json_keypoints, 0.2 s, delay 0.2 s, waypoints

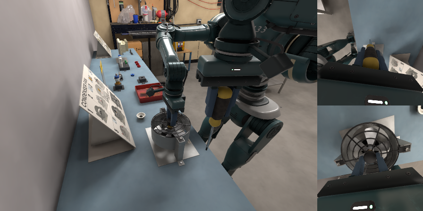R 432 62 125, 2 0 -100, -2 -100 0, 34. L 411 270 312, 0 0 -100, 96 -28 0, 29. Base. Camera 623 484 508, -26 -79 -56, -95 31 0
{"right": {"points": [430.3, 62.3, 245.3, 432.7, 88.8, 125.2, 431.7, 34.7, 125.5]}, "left": {"points": [411.6, 269.5, 431.6, 434.7, 263.1, 311.5, 387.7, 276.7, 311.7]}, "base": [0.0, 0.0, 0.000]}

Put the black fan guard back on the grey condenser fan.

{"right": {"points": [432.4, 58.7, 246.1, 433.9, 68.4, 126.1, 433.8, 48.3, 126.1]}, "left": {"points": [411.4, 269.9, 432.2, 420.7, 267.5, 312.2, 401.4, 273.1, 312.3]}, "base": [0.1, 0.0, 0.001]}
